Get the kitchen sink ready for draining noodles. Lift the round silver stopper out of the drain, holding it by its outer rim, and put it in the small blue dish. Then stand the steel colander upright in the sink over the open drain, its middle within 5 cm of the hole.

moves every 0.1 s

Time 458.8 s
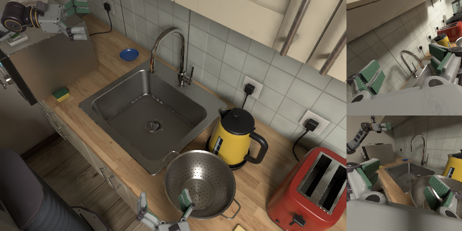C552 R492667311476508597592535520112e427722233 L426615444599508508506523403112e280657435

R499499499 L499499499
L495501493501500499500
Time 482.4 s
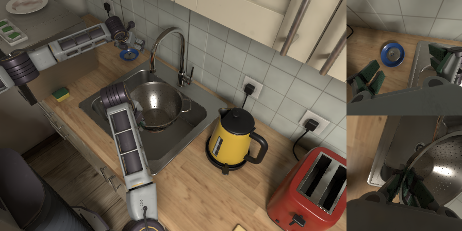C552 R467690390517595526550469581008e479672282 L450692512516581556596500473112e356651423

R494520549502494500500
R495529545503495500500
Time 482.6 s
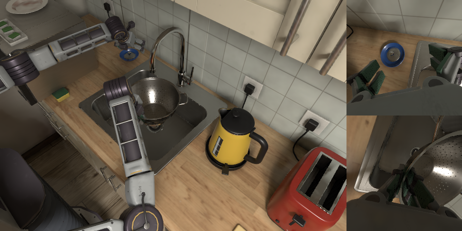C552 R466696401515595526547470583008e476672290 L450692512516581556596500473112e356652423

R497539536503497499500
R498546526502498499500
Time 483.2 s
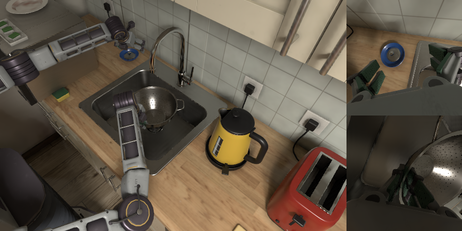C552 R465727414514595527544469584008e469682299 L450692512516581556596500473112e356652423

R501536504
R501525501
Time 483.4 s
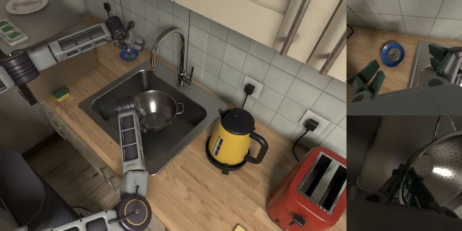C552 R465734416514595527544469584008e467685299 L450692512516581556596500473112e356652423

R501519499
R500516498
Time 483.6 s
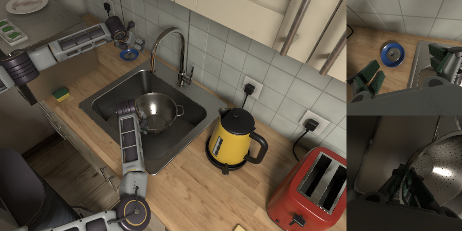C552 R465739416515595528544469584008e466686299 L450692512516581556596500473112e356652423

R500510498
R500503499
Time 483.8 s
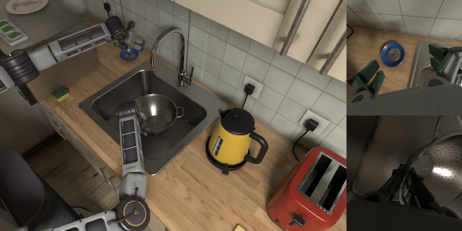C552 R465740416515595528544468584008e466687299 L450692512516581556596500473112e356652423

hold
hold
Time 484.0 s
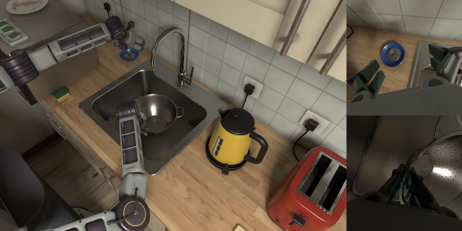C552 R465740416515595528544468584008e466687299 L450692512516581556596500473112e356652423

R500500499501500500526
R500501499
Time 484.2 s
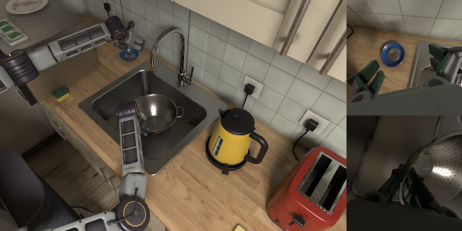C552 R465741416515595528544468584016e466687299 L450692512516581556596500473112e356652423

hold
hold
